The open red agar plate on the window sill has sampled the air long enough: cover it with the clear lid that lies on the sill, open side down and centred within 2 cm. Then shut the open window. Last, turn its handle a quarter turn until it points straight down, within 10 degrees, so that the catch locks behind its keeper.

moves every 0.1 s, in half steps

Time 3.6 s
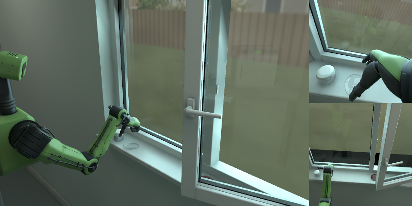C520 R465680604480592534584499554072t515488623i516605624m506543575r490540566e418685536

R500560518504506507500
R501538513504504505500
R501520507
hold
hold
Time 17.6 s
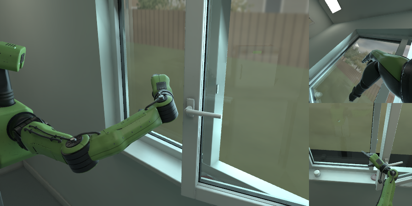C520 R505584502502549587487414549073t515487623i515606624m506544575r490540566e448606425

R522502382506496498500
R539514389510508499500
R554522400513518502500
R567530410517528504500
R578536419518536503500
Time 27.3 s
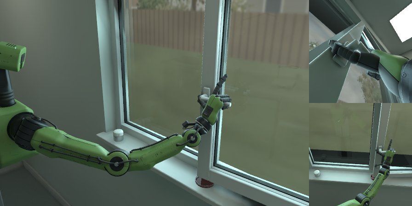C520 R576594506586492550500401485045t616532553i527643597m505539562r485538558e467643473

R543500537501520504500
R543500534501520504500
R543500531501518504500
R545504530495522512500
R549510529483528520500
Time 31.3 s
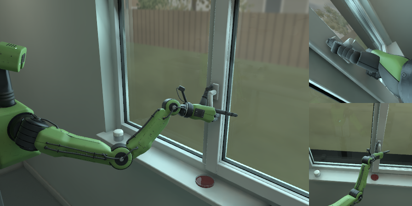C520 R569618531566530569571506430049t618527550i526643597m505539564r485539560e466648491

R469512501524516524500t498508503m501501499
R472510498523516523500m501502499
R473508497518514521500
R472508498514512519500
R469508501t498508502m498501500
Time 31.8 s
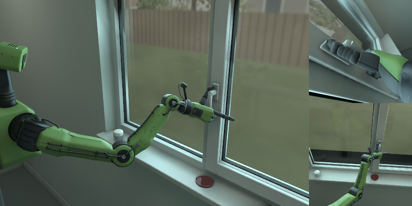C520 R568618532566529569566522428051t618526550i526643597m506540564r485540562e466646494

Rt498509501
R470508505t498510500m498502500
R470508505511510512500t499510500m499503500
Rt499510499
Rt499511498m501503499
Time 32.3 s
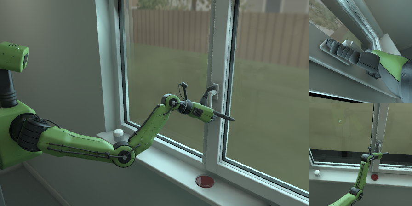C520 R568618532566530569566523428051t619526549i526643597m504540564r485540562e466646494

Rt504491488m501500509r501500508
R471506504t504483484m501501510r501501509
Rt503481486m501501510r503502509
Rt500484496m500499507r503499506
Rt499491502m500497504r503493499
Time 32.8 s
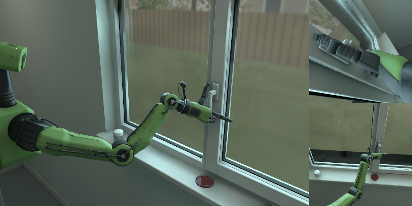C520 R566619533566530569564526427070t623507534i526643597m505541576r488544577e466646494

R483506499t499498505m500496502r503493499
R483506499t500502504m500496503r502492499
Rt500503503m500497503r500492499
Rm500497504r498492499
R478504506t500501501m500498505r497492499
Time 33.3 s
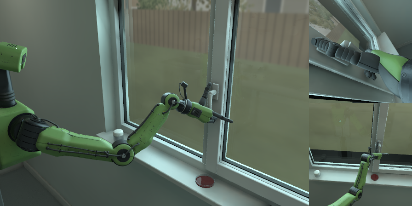C520 R567619532566530569563527428068t622506540i526643597m505535581r488537581e466645495

Rr497492499
R478502506m500499503r498492498
Rr499493496
R477500507500504497500r502494491
R480500507499502496500r502495488
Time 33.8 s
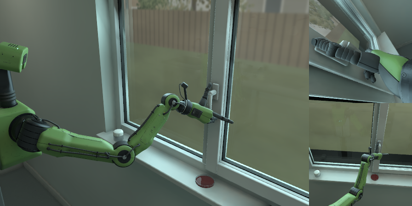C520 R567619531566530569563527428067t622506541i526643597m505533586r487533585e466646494

R482500507493500492500r503496488
R485502505487498485500r503498490
R487514503484496479500r503500493
R490534501486496478500r501502499
R490554495490496482500r498502505
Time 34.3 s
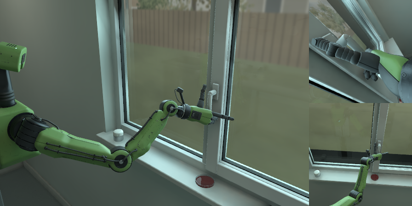C520 R567623533566529570571508430067t622506541i526643597m505533586r491532574e464652490

R490564482495498488500r497503511
R485562465500502494500m500499499r497502508
R470544447500506497500r500499503
R454520444502508499500r502497499
R448508447500510500500m500500501r503497499
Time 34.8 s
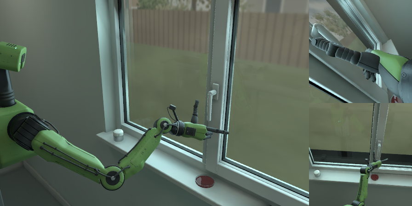C520 R561635525568526568571502429067t622506541i526643597m505533586r488534583e458663472

R451502453500510500500
R460502460500510500500r501499500
R472502471r501499500
R483502483500504500500
R489500494
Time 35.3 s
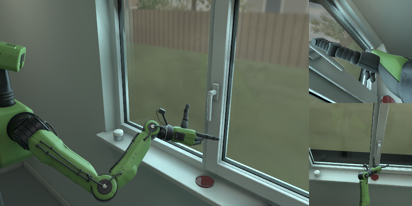C520 R550635514574525563564502424067t622506541i526643597m505533587r491531582e455662457

hold
R498500501
hold
hold
hold
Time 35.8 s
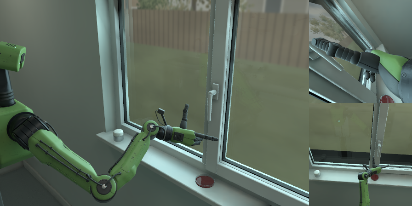C520 R550635513574525562564502423067t622506541i526643597m505533587r491531582e455662457

hold
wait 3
R500500500t500500502i498494507m500506511r499506511
Rt500505505i497495506m500508512r499507512
Ri498495506m500508512r498508512
Ri499494506m500510511r499510511
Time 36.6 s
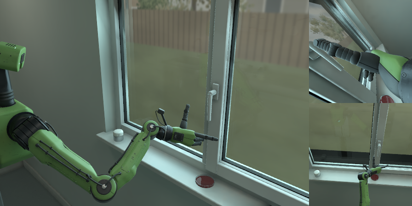C520 R550636513574525562564502423065t622510545i524638603m505540598r490537594e455662457

Ri499494506m500511511r499510511
Ri499493506m500512510r500511510
Ri499493506m500513509r500513509
Ri499492506m499514508r500514508
Ri499492506m499515508r500514507
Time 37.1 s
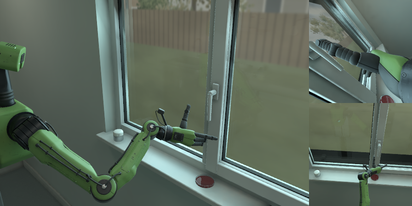C520 R550636513574525562564502423067t622511546i523628612m505559615r489556610e455662457

Ri499490507m499516506r499515506
Ri500490506m500516505r499516505
Ri500491505m500517504r499516504
Rm500516503r499515503
Rm500513502r500512502
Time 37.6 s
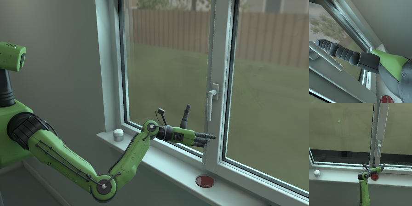C520 R550636513574525562564502423072t622511546i522615620m504582623r488578618e455662457

Rm500509502r500509502
Rr500507502
Rr500506502
Rr500505501
hold
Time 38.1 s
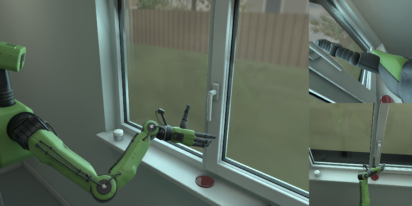C520 R550636513574525562564502423077t622511546i522613621m504594625r488592621e455662457

hold
hold
hold
hold
hold
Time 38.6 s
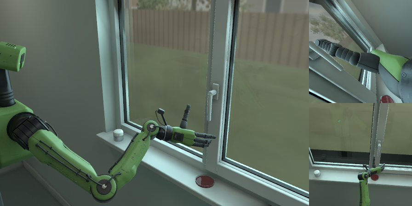C520 R550636513574525562564502423077t622511546i522613621m504594625r488594621e455662457

done
